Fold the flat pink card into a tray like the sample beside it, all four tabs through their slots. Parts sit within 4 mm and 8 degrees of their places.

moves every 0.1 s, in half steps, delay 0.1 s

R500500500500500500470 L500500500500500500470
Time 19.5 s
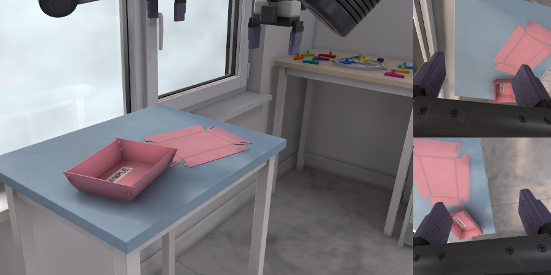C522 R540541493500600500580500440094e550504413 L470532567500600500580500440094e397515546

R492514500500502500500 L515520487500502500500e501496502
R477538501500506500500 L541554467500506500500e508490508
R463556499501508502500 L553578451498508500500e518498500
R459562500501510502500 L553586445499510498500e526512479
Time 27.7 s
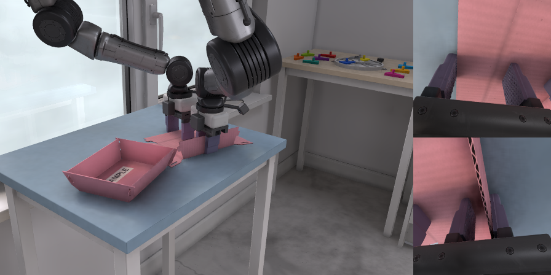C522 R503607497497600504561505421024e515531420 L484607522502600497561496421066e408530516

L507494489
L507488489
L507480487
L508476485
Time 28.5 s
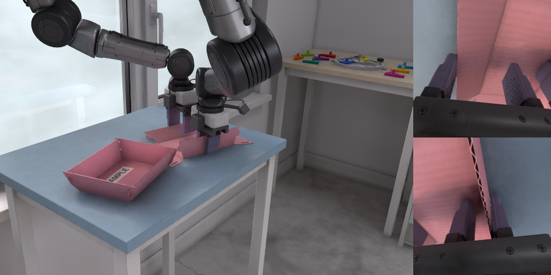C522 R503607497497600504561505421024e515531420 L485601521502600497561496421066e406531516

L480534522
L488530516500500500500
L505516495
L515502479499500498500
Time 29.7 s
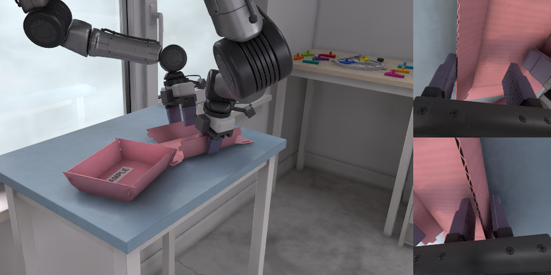C522 R504605496483596522558528424024e518530410 L487598518519595475558469425064e400531518

R497496505503500503500 L513498481
L515504481
L515514479
L515520479
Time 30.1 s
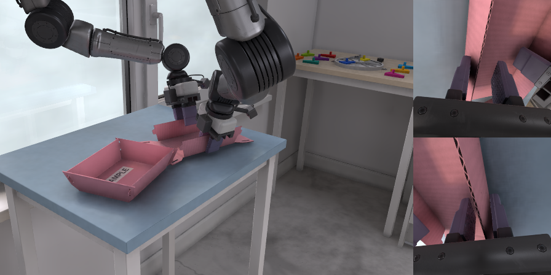C522 R504605496480595526558532425024e518530409 L490597514520595474558467425027e402532516

L513524481
L513524482
L509516488
L503504497
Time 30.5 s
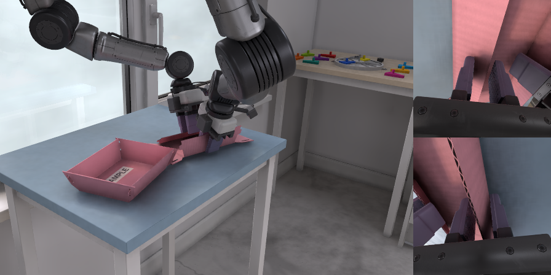C522 R504605496480595526558532425023e518530409 L492602511520594474558467425024e406532513

L492488508
L485476521
L476480531
R500500498 L473492537
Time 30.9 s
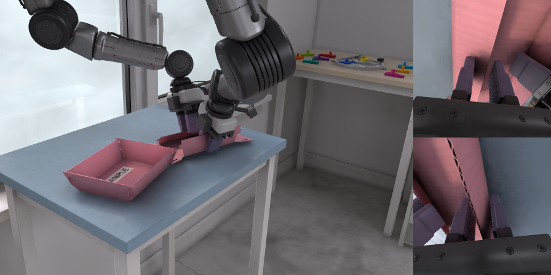C522 R503605497480594526558533425023e518530409 L491600512520594474558467425024e405532514

R510500486 L470512538
R519498474 L471524536
R519498474 L479522526
R513496482 L491510512
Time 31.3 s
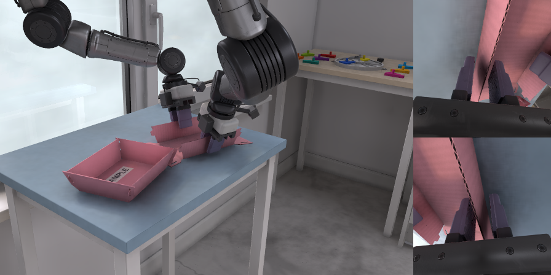C522 R505604494480594527558533425023e519529407 L485601520520594474558467425024e400532518

R506490493 L497502505
R505482495 L497494503
R503474497 L500480502
R500468498 L500470500
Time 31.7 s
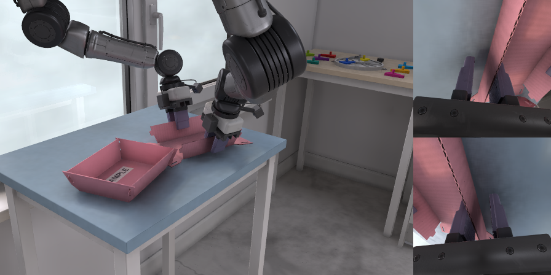C522 R507602492480594526558533425023e521528404 L484602522520594474558467425024e399531519

R500478500 L500476500
hold
hold
R500500500
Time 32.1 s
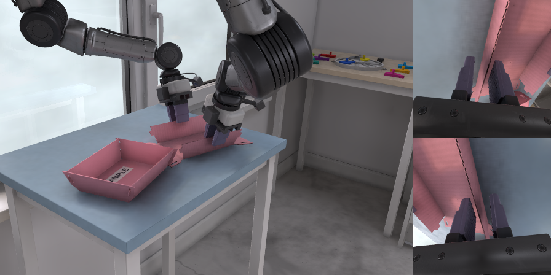C522 R507598491480594526558533425023e522527402 L484598522520594474558467425024e397531520

R500504502 L500502500
R497522505495500497500 L502510500498502500500
R494542509489500493500 L501520502
R496538507491500494500 L499520506
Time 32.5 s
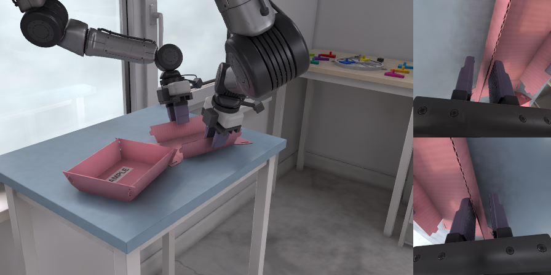C522 R507601492481595524558530424023e522527404 L484599522520594473557466425024e398531519

R500520502 L497514505
R503506497 L500506502500500498500
R501498496 L500500500
R500472498505500503500e518490484 L498486500
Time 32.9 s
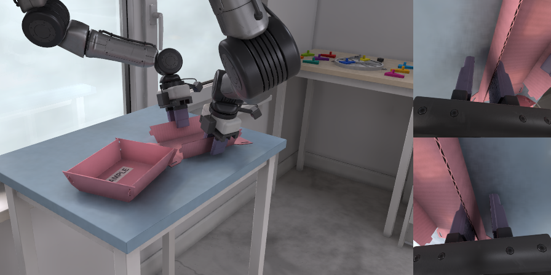C522 R507605492483596521559527424023e519529407 L484602522521594473557466425024e399531519

R503450497510500509500 L501474496
R505460497509500506500 L505478495
R502486499503500503500
L498500501
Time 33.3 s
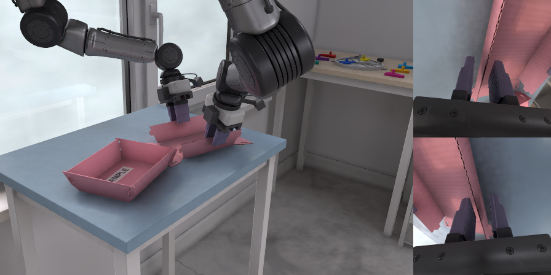C522 R507598492480594526557533425023e523526403 L484598522521594473557466425024e397532520

hold
R502496500500498500540 L500496500500498500540
R504482501495486495540 L496480499505484505500
R509466504490472491540 L490466498510472509500
